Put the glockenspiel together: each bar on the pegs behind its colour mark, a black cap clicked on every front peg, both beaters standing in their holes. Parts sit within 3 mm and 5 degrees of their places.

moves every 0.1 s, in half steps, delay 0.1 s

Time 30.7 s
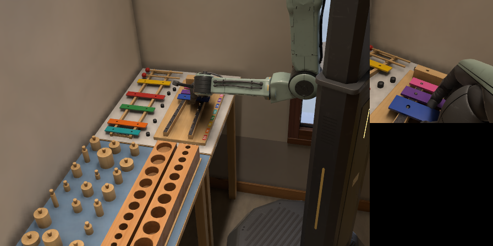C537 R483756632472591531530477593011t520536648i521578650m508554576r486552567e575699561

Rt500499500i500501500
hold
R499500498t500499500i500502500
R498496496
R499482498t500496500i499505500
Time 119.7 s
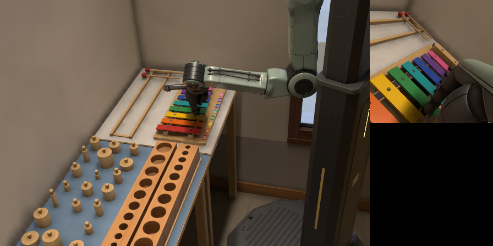C537 R484749601500600502506498600000t520545648i522569650m508553588r487548579e572699564

R502472508t500492500i499508500
R511466533t500490500i499510500
R522466561t500492500i499508500
R532474583i499505500
R536486594
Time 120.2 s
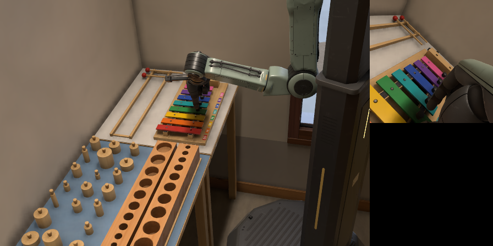C537 R486743608500600502506498600013t520534648i521579650m508553590r487548580e573699563

R536494599
R535494597
R529494578
R520496553
R511500528
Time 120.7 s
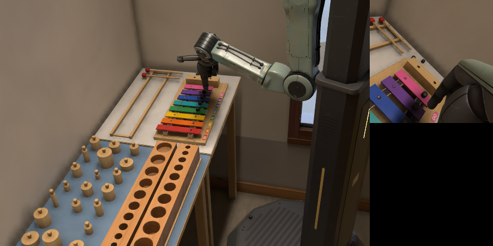C537 R496740633500600501506499600016t520532648i520580650m508553590r487548580e571699559

hold
R498500501
hold
hold
hold
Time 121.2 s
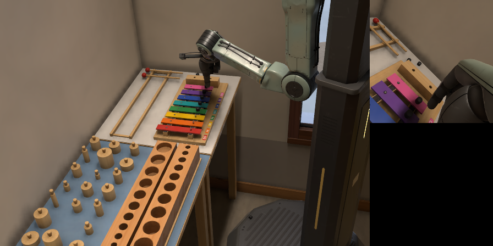C537 R497740637500600502506498600016t520532648i520580650m508553590r487548580e570699559

hold
hold
R500500500500494500500
R500502500500488500500
R499502503500478500500
R498502505500470500500
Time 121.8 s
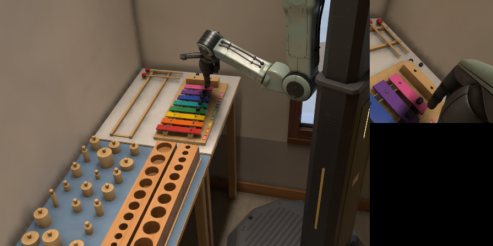C537 R497740637500600502501498600016t520532648i520580650m508553590r487548580e571699559

R498502505501466502500
R498504505501464502500
R498504505500464500500
R497504504500464500500
R499504503500464500500
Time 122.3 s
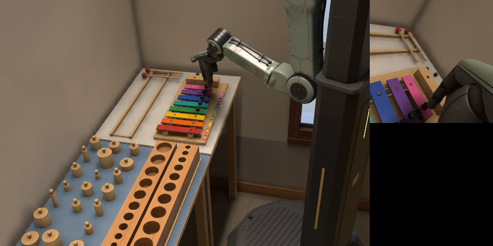C537 R496741638500600502469498595016t520532648i520580650m508553590r487548580e574698554

R500504504500464500500
R498504505500464500500
R498504505501464502500
R498504505500464500500
R498502505500464500500
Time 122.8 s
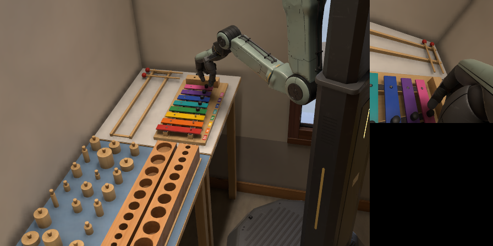C537 R496742640499600502439498579016t520532648i520580650m508553590r487548580e573698552

R498502505500464500500
R498504505500464500500
R498504505500464500500
R498502505500464500500
R497502506500464500500
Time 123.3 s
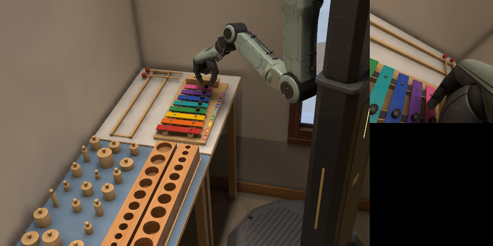C537 R495743641499600502415498553016t520532648i520580650m508553590r487548580e568699555

R498504505498464501500
R498504505498464501500
R498504505500464500500
R498504505500464500500
R498504505499464498500
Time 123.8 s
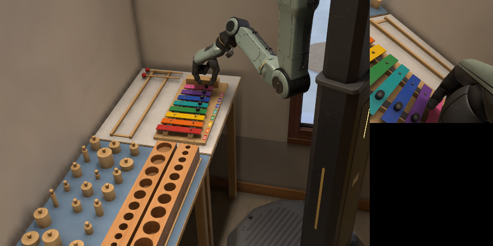C537 R494744642498600501402498521016t520532648i520581650m508553590r487548580e563699563

R497504504499464498500
R498502505500464500500
R498502505500466500500
R498504505499468498500
R497504504497476499500
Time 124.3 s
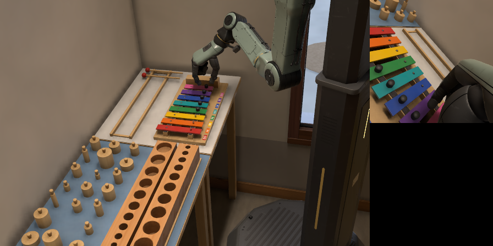C537 R494745644498600501401498486016t520532648i520581650m508553590r487548580e558699574

R499502503498484501500
R498500501500492500500
hold
hold
hold
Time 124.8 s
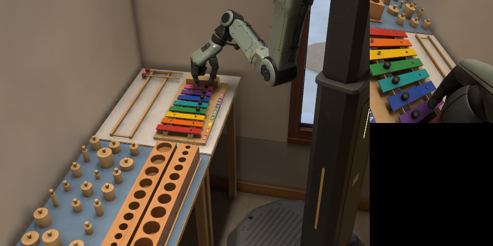C537 R494746644498600500404498473016t520532648i520581650m508553590r487548580e556698579

R502500508500506500500
R504498520500514500500
R509496536500522500500
R509496550500530500500
R510496556500536500500
